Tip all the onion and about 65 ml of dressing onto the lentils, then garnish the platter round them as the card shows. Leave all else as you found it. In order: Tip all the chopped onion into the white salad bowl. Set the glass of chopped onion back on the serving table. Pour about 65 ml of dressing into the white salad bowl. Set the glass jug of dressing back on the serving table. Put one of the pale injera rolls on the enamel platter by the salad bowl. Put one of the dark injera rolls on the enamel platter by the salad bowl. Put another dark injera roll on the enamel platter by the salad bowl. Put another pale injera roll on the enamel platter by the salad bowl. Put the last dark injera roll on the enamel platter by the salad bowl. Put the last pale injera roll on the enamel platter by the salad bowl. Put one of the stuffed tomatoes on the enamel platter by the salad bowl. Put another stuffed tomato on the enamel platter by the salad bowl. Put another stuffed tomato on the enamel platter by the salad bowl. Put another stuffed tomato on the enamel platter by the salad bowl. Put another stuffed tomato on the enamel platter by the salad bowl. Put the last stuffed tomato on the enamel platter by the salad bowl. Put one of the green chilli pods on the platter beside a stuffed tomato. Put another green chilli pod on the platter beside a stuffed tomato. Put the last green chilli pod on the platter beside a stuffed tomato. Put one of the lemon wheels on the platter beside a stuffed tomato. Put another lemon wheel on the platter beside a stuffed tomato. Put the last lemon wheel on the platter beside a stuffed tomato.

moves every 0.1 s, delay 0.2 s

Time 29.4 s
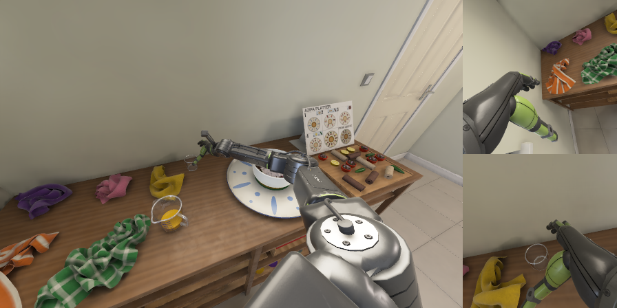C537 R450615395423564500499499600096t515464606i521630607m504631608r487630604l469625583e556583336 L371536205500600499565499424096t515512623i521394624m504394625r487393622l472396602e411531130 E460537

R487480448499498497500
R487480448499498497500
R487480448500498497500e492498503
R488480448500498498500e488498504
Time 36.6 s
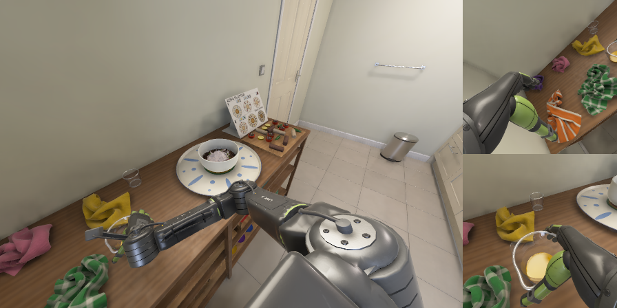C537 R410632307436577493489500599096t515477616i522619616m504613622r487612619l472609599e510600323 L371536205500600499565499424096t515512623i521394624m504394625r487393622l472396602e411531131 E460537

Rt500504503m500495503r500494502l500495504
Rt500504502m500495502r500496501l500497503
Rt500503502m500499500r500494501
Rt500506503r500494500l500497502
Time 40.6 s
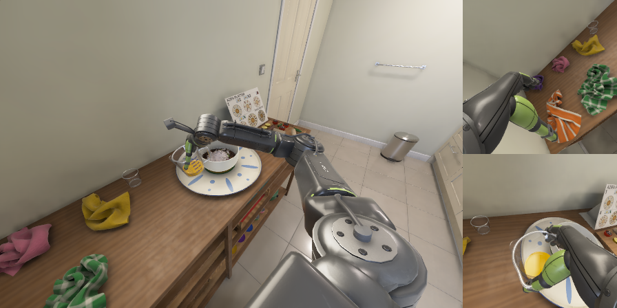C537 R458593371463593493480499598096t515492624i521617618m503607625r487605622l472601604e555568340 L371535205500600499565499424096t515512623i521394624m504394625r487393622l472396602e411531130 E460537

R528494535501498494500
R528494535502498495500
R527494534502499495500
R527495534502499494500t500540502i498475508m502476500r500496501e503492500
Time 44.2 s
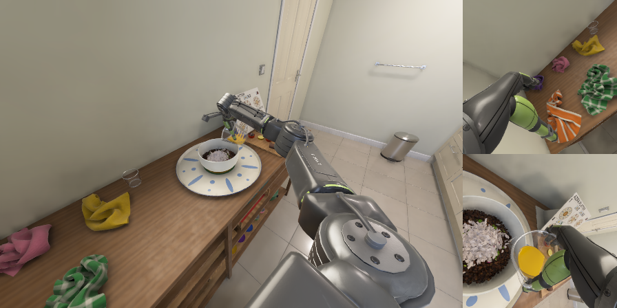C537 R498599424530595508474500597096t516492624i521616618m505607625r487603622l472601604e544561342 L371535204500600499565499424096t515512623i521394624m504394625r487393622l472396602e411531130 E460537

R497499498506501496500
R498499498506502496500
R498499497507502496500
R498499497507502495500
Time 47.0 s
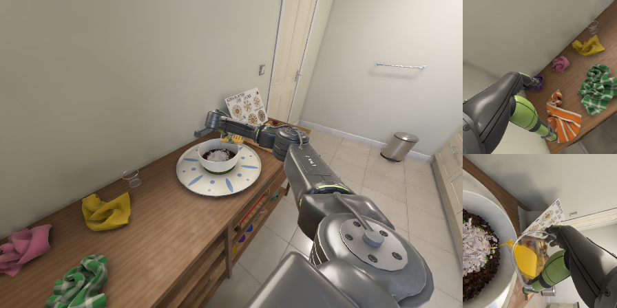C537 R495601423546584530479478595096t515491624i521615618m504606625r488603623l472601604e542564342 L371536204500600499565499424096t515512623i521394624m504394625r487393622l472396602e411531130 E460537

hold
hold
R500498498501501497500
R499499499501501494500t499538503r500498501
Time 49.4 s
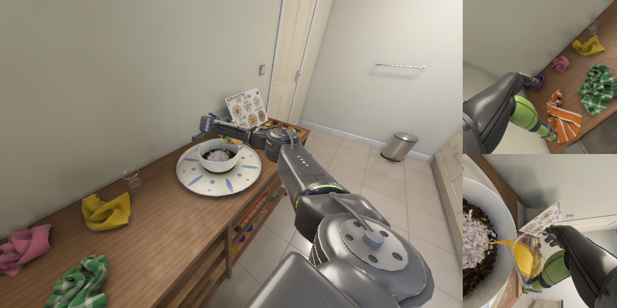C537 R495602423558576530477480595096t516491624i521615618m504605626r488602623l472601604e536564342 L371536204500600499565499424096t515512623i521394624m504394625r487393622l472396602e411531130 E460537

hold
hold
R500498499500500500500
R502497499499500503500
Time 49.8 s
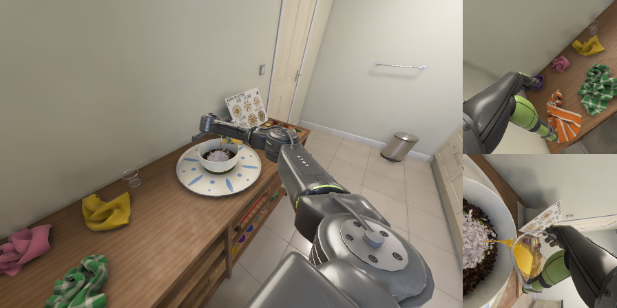C537 R495602423558576530477480595096t516491624i521615618m504605626r488602623l472601604e536564342 L371536204500600499565499424096t515512623i521394624m504394625r487393622l472396602e411531130 E460537

R503495499498500507500t497538503i500478507m500475501r500499500
R506492500497501512500
R506490500496500515500
R508489501496500517500
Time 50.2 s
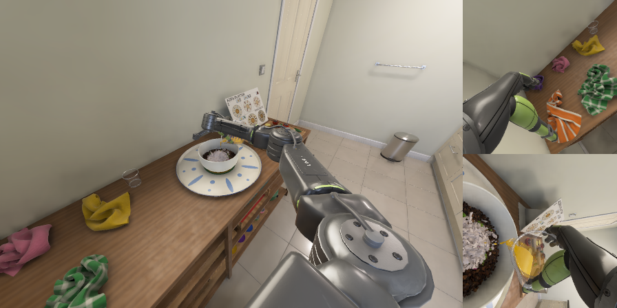C537 R496601424547584526480481596096t516491624i521615619m504605626r488602623l472601604e540564342 L371536204500600499565499424096t515512623i521394624m504394625r487393622l472396602e411531130 E460537

R507489501496500518500
R508489501495500518500
R506490499495500518500
R502490494496500518500
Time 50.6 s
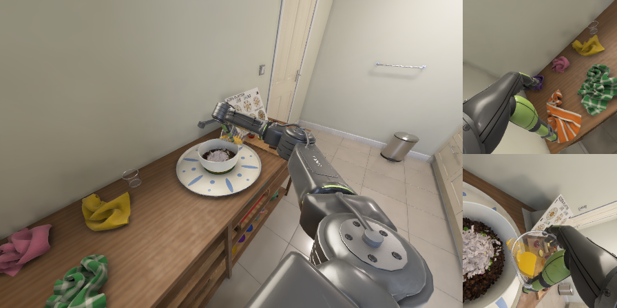C537 R497598424526594521484483597096t515491624i522615619m504606626r488602623l472601604e548563341 L371536204500600499565499424096t515512623i521394624m504394625r487393622l472396602e411531130 E460537

R495489487496500518500
R486488476496500516500e517498496
R479488467496500515500e514498497
R475489463496500513500e511500497
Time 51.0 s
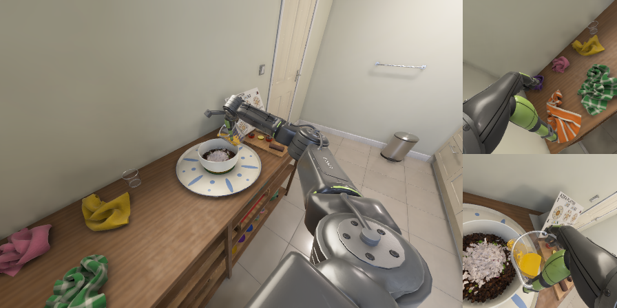C537 R493595417498599514488486598096t515492624i522615619m504606626r487603623l472601604e556563340 L371536204500600499565499424096t515512623i521394624m504394625r487393622l472396602e411532130 E460537

R475491463497501512500e509502497
R474493463497501511500
R474495463497501509500t500537503i498479507r500498500
R474497463498501507500
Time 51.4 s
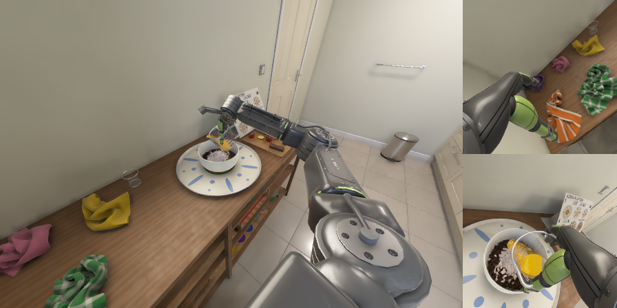C537 R483592403482598510491489599096t514492624i522615619m503606626r487603623l472601604e561564339 L371536205500600499565499424096t515512623i521394624m504394625r487393622l472396602e411531130 E460537

R474498463499501506500
R473500463499501506500m502474499r501497501
R473500463499501505500e488502503
R474501463499501504500
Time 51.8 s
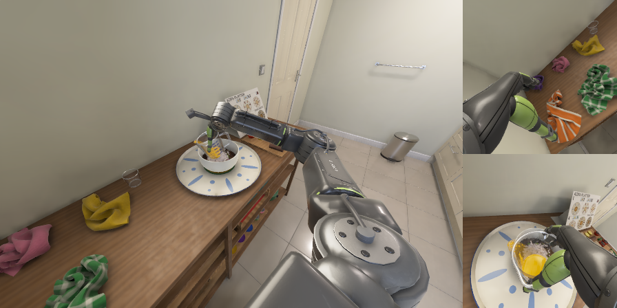C537 R469592386471595508495490599096t515492624i521616618m503606626r487602623l472601604e558566339 L371536205500600499565499424096t515512623i521394624m504394625r487393622l472396602e411531130 E460537

R474500462499502504500
R474501462499502504500
R474500463499501505500
R474501464499501505500
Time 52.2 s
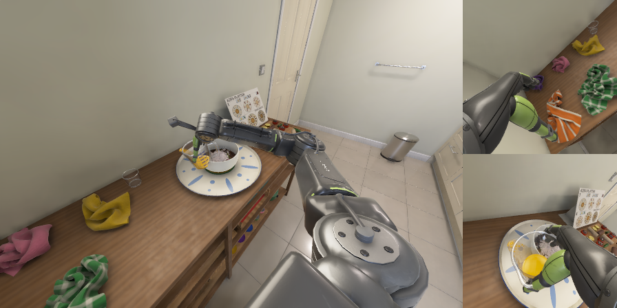C537 R459593372466594508498491600096t515492624i522616619m503606626r487602623l472601604e551568340 L371536205500600499565499424096t515512623i521394624m504394625r487393622l472396602e411531130 E460537

R474501464499502504500e474506502
R474501463499501504500e471505501
R474500463499501505500e469507499 L501499499
R475501463499501505500t500537503i497478507r501498500e469507498
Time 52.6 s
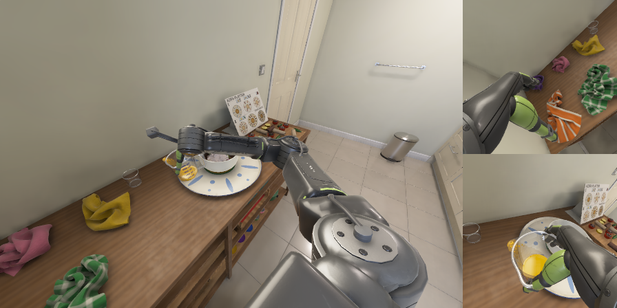C537 R447594356460591507500492600096t515492624i522616619m503606626r487602623l472601604e540572341 L371536205500600499565499424096t515512623i521394624m504394625r487393622l472396602e411531130 E460537

R475502463499501504500
R475504463499502504500
R475507464499502504500
R475509465499501504500e467511490
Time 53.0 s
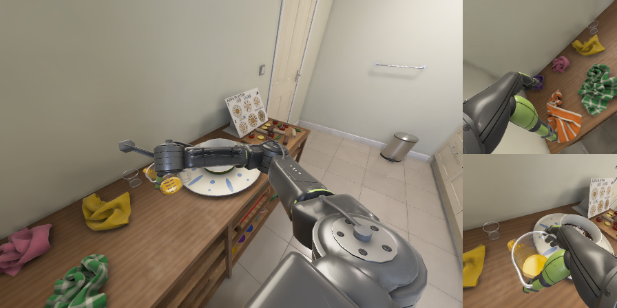C537 R435596340454588507503494600096t515492624i521616619m503606626r487603623l472601604e526576339 L371536205500600499565499424096t515512623i521394624m504394625r487393622l472396602e411531130 E460537

R476511465499501505500e468511488
R477515466499501504500r501497501e469513486
R477518467499501504500e471515484
R478521469500501504500e474515483
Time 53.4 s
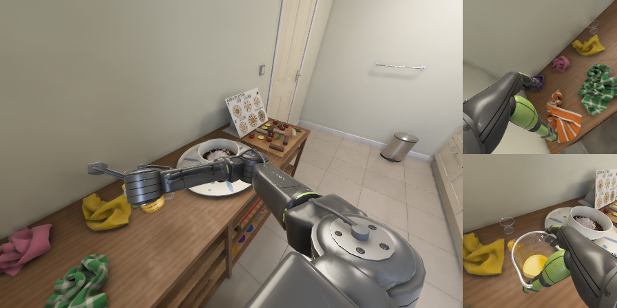C537 R424602325448585506505496600096t515492624i521616619m503606626r487603623l472601604e512581334 L371536205500600499565499424096t515512623i521394624m504394625r487393622l472396602e412531130 E460537

R480525471500501504500e476516481
R483526474500501503500e481517482
R486526478500500502500e485516483
R490525484500500502500e490514486
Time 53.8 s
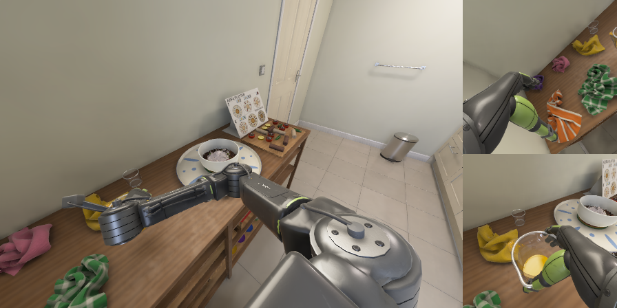C537 R414613313444583507508497600096t515492624i521616619m503606626r487603623l472601604e502588326 L371536205500600499565499424096t515512623i521394624m504394625r487393622l472396602e412531131 E460537

R494523490e495512490
R498520494499500501500e498509493
R500516497e500507495
R501514499e501506496
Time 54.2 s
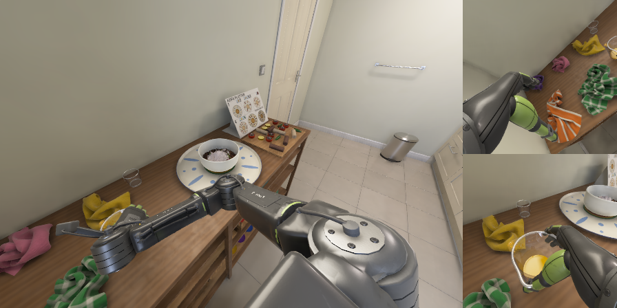C537 R410624308442581507508497600096t515492624i521616619m503606626r487602623l472601604e500594322 L371536205500600499565499424096t515512623i521394624m504394625r487393622l472396602e412531131 E460537

R502512499e501506496
R502511499e501505497
R502510500e500504498
R502505500e499502498
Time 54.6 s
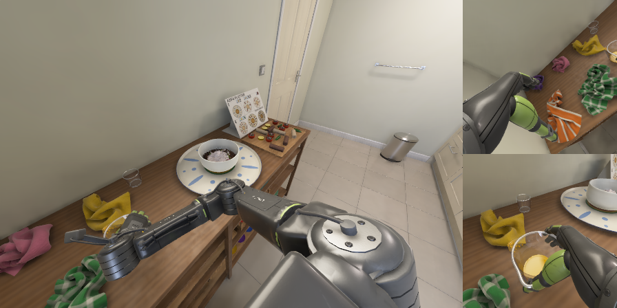C537 R410631308442581506508498600096t515492624i521616619m503606626r487603623l472601604e501597320 L371536205500600499565499424096t515512623i521394624m504394625r487393622l472396602e412531131 E460537

Ri496479507m503474500
hold
hold
R501494501
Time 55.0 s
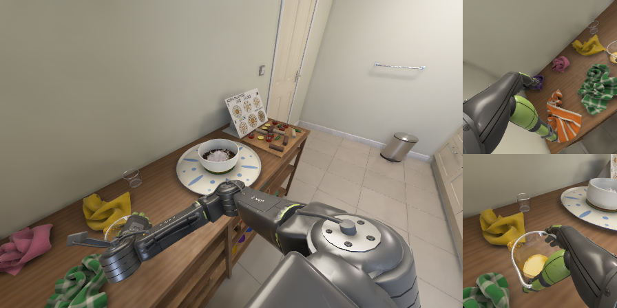C537 R410631308442581507508497600096t515492624i521616618m503606626r487603623l472601604e500597321 L371536205500600499565499424096t515512623i521394624m504394625r487393622l472396602e411531131 E460537

R502483502
R502471503
R505466504500500500500e497485508
R510464509501500499500e501482512
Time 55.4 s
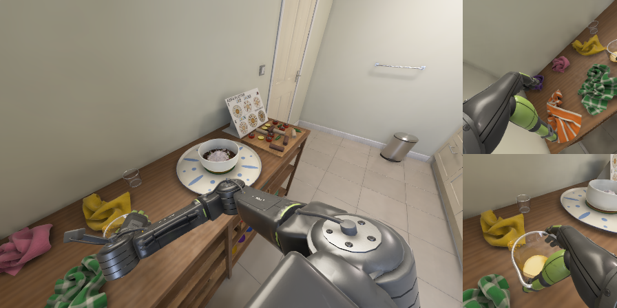C537 R411624308442581506508498600096t515492624i520616618m503606626r487602623l472601604e500595321 L371536205500600499565499424096t515512623i521394624m504394625r487393622l472396602e412531131 E460537

R514464516501500498500e506481515
R518466522500499497500e513482517
R522468526500499497500e519482519
R524471530500499497500e522481519
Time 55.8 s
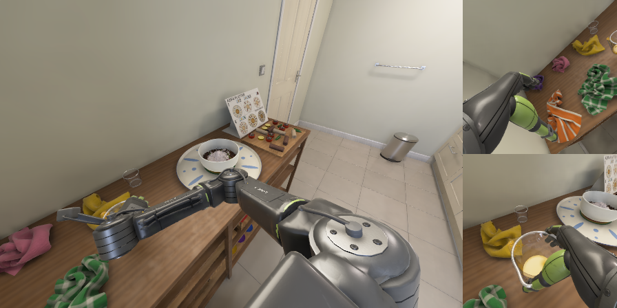C537 R415611315444583507507497600096t515492624i520616618m503606626r487602623l472601604e503587328 L371536205500600499565499424096t515512623i521394624m504394625r487393622l472396602e412531131 E460537

R525473531501499496500
R526476532501499496500t498537502
R527480532501499496500
R527484534501499495500e530485513
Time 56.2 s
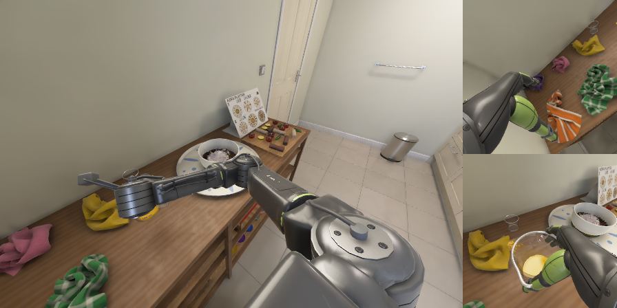C537 R425601327449586506505496600096t515492624i520616618m503606626r487602623l472601604e514580335 L371536205500600499565499424096t515512623i521394624m504394625r487393622l472396602e411531130 E460537

R528486535501498495500e532485511
R528489536501499495500e532487509
R528491536501499495500e532489507
R529493536501498494500e532490505
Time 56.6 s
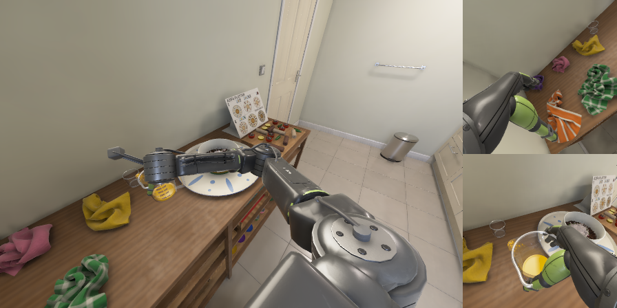C537 R437596343455589506503494600096t515494624i520616618m503606626r487602623l472601604e528575340 L371536205500600499565499424096t515512623i521394624m504394625r487393622l472396602e411532130 E460537

R529494536502498494500t498535502i498477507m503473499r502496501e531492503
R529495536502499495500e531490502
R529495536501499495500
R529494536501499495500
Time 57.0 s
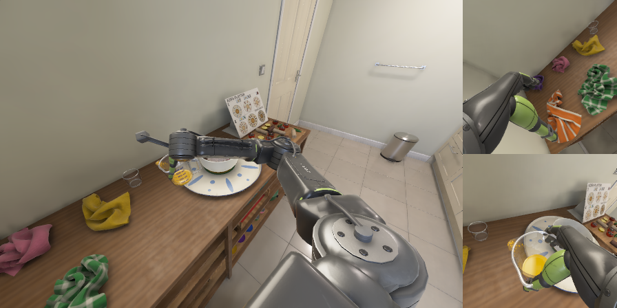C537 R449594358462592507499492600096t515494624i520616618m503606626r487602623l472601604e541571341 L371536205500600499565499424096t515512623i521394624m504394625r487393622l472396602e411531130 E460537

R528494536502499495500
R528495536502498494500
R528495536501498494500
R529495535501499495500
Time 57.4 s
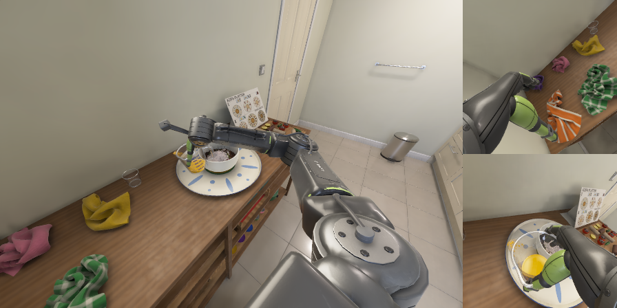C537 R460593374469595508496491599096t515494624i521616618m504606626r487602623l472601604e551568341 L371536205500600499565499424096t515512623i521394624m504394625r487393622l472396602e411531130 E460537

R529494535502499495500e514491498
R528494535502499494500e512492498
R527495535502498494500e507493499
R526497534502499493500e505495499
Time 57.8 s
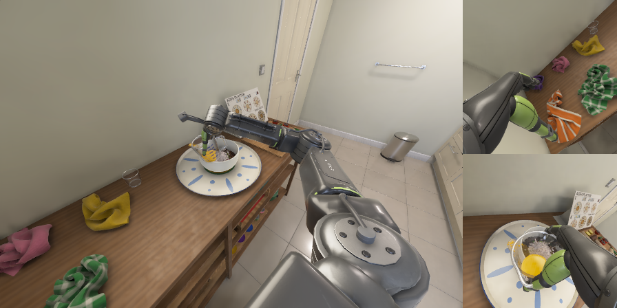C537 R472592390477597509493490599096t515494624i521616618m504606626r487602623l472601604e558565339 L371536205500600499565499424096t515512623i521394624m504394625r487393622l472396602e411531130 E460537

R526498533502499492500
R525498531502499492500
R524499530503500491500
R522501528504500490500
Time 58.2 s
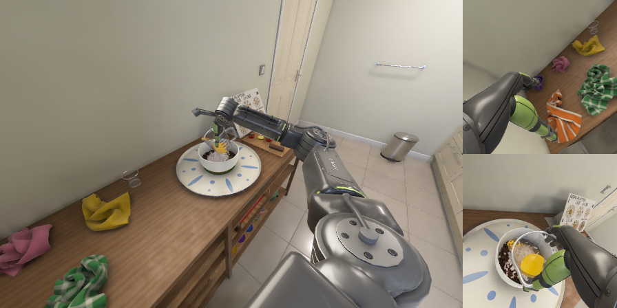C537 R483592405488599510490489599096t515494624i521616618m504606626r487602623l472601604e559563339 L371536205500600499565499424096t515512623i521394624m504394625r487393622l472396602e411532130 E460537

R521503528504500489500
R521504527503500488500
R519504525503500488500
R514504520504500487500
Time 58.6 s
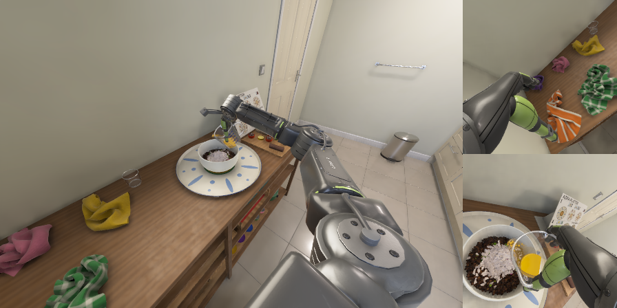C537 R493595418503599514488486598096t515494624i521616618m504606626r488602623l472601604e555563340 L371536205500600499565499424096t515512623i521394624m504394625r487393622l472396602e411532130 E460537

R508503513505500487500
R503503505504500487500
R499502499504500488500
R497501497504500489500e489498502
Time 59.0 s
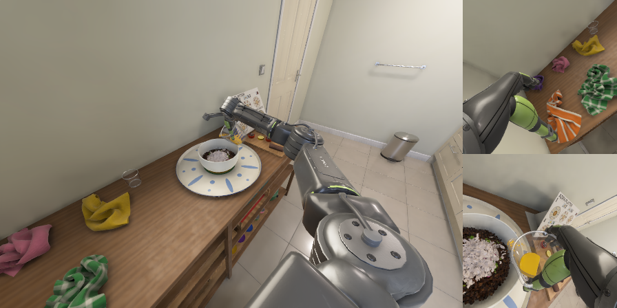C537 R498597424521596519485484598096t515494624i521616618m504606626r488602623l472601604e550563341 L371536204500600499565499424096t515512623i521394624m504394625r487393622l472396602e411532130 E460537

R496501497503500490500r500497501
R497501498502500491500
R498501498502500492500
R499499499502500495500
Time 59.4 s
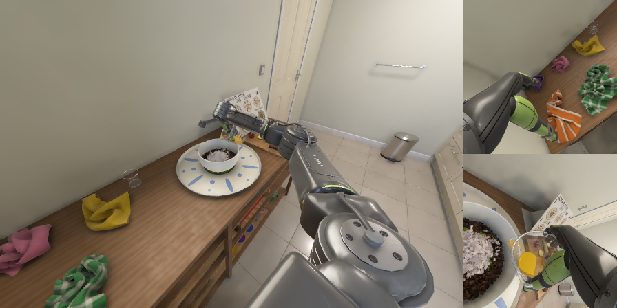C537 R497599424535591523482482597096t515494624i521616618m504606626r487602624l472601604e546563342 L371536204500600499565499424096t515512623i521394624m504394625r487393622l472396602e411531130 E460537

hold
hold
hold
hold
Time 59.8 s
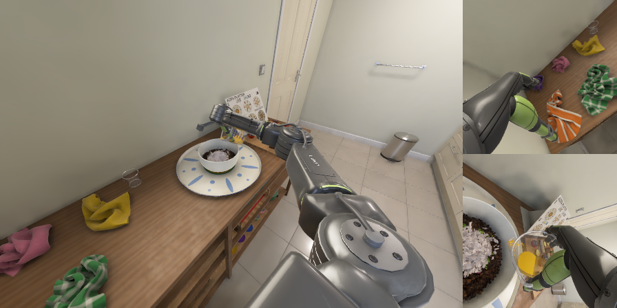C537 R497599424539589524482482597096t515494624i520616618m504606626r487602624l472601604e544563342 L371536204500600499565499424096t515512623i521394624m504394625r487393622l472396602e411531130 E460537

hold
hold
hold
hold
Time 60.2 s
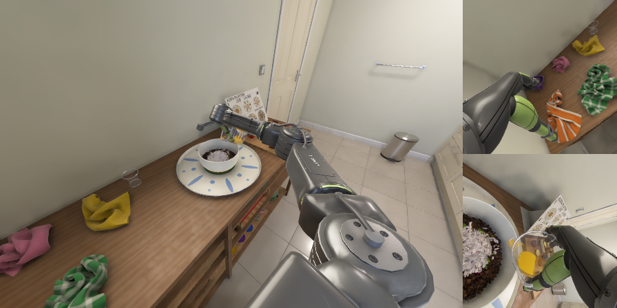C537 R497599424538589524482482597096t515494624i520616618m504606626r487602624l472601604e544563342 L371536204500600499565499424096t515512623i521394624m504394625r487393622l472396602e411531130 E460537

hold
R500498498500499496500
R499499498499498493500
R497499498499497491500
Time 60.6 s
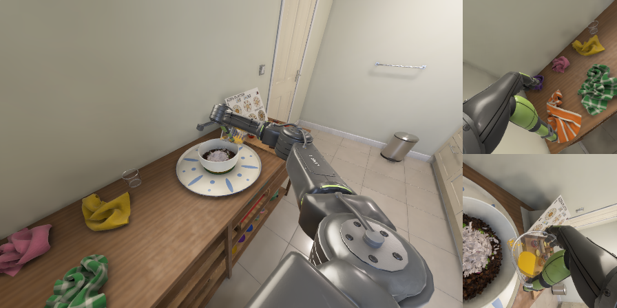C537 R497599424540588524481482596096t515494624i520616618m504606626r487602624l472601604e544563342 L371536204500600499565499424096t515512623i521394624m504394625r487393622l472396602e411531130 E460537

R497499498500496490500
R496500497500497490500
R496500497501498490500
R496501497502499489500
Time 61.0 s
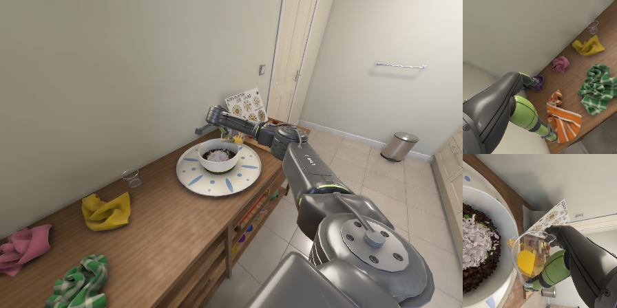C537 R496600424550583525474486596096t515494624i520616618m504606626r487602624l472601604e540563342 L371536204500600499565499424096t515512623i521394624m504394625r487393622l472396602e411531130 E460537

R496501497502499490500
R497501498502500491500i499477507m501473499
R498500498502500493500
R499499498502500496500
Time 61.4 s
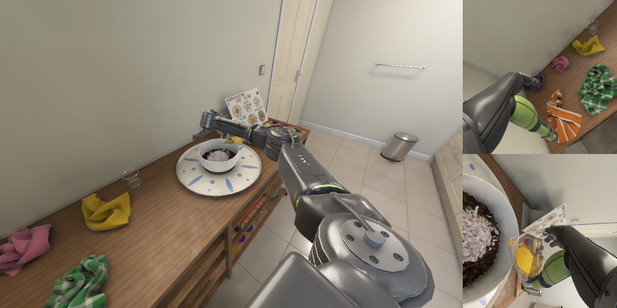C537 R495601423561574528471488595096t516494624i521616618m505606626r487601624l472601604e535564342 L371536204500600499565499424096t515512623i521394624m504394625r487393622l472396602e411531130 E460537

hold
hold
R500497499
hold
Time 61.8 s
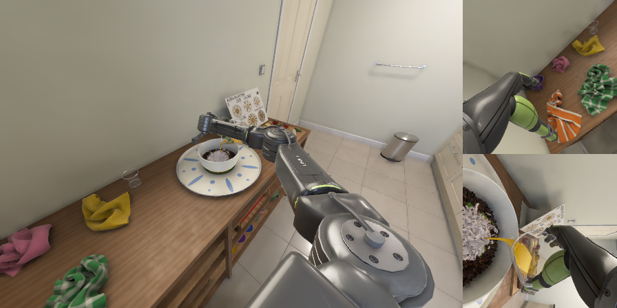C537 R494602423564572529471488595096t516494624i521615618m505606626r487601624l472601604e534564342 L371536204500600499565499424096t515512623i521394624m504394625r487393622l472396602e411532130 E460537

hold
hold
hold
hold
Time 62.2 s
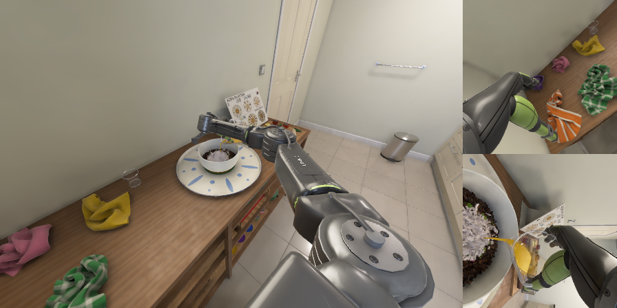C537 R494602423563572529471488595096t516494624i521615618m505606626r487601624l472601604e534564342 L371536204500600499565499424096t515512623i521394624m504394625r487393622l472396602e411531130 E460537

hold
R502496499499500502500
R504495500499500505500
R506493500498500509500
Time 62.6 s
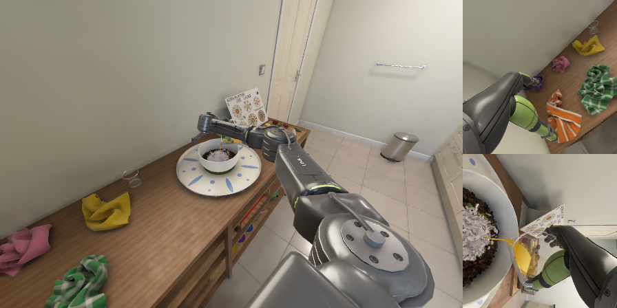C537 R494601423563573528471488595096t516494624i521615618m505606626r487601624l472601604e534564342 L371536204500600499565499424096t515512623i521394624m504394625r487393622l472396602e411531130 E460537

R506493500497500512500
R507492501497500513500
R506493500497500513500e515496500
R505493500497500510500e513494499
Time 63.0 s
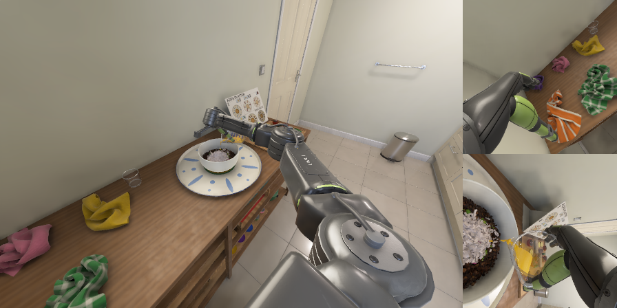C537 R496600424548584525473487596096t515494624i521615618m505606626r487601624l472601604e540563342 L371536204500600499565499424096t515512623i521394624m504394625r487393622l472396602e411532130 E460537

R504494500498500507500
hold
hold
hold
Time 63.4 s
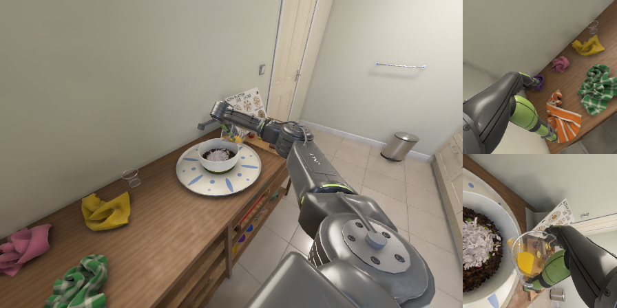C537 R497598424540589522475487596096t515494624i521615618m505606626r487601624l472601604e545561342 L371535204500600499565499424096t515512623i521394624m504394625r487393622l472396602e411531130 E460537

hold
hold
hold
hold
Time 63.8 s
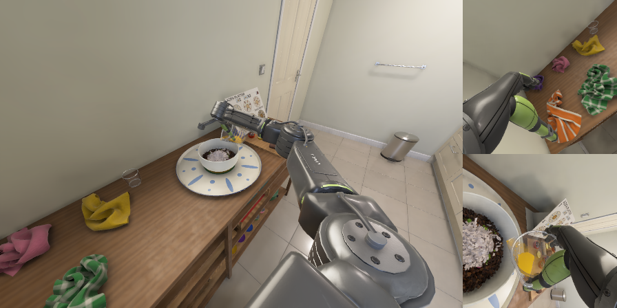C537 R497598424540589522475487596096t515494624i521615618m505606626r487601624l472601604e545561342 L371535204500600499565499424096t515512623i521394624m504394625r487393622l472396602e411531130 E460537

hold
hold
hold
hold
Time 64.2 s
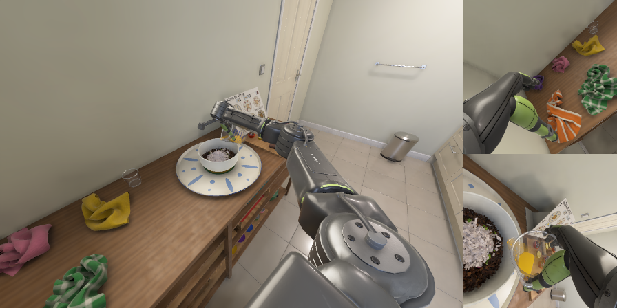C537 R497598424540589522475487596096t515494624i521615618m505606626r487601624l472601604e545561342 L371535204500600499565499424096t515512623i521394624m504394625r487393622l472396602e411531130 E460537

hold
hold
hold
hold
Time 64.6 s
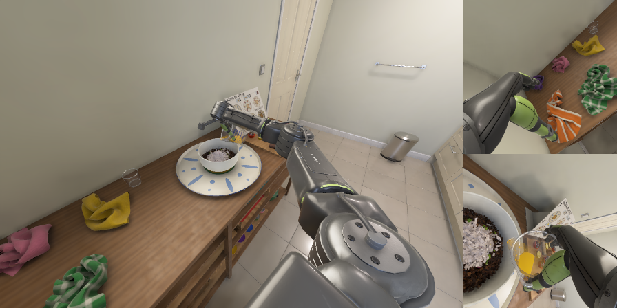C537 R497598424540589522475487596096t515494624i521615618m505606626r487601624l472601604e545561342 L371535204500600499565499424096t515512623i521394624m504394625r487393622l472396602e411531130 E460537

hold
hold
hold
hold
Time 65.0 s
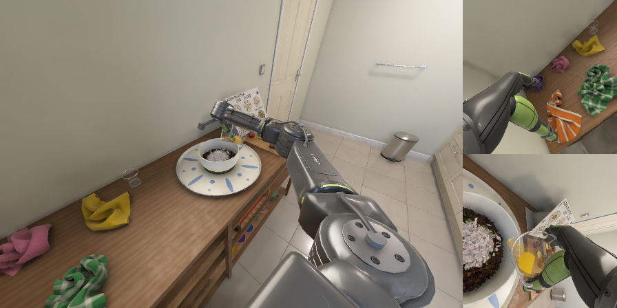C537 R497598424540589522475487596096t515494624i521615618m505606626r487601624l472601604e545561342 L371535204500600499565499424096t515512623i521394624m504394625r487393622l472396602e411531130 E460537

hold
hold
R502496499499500503500
R503494499498499507500i499477507m500473499r501498500
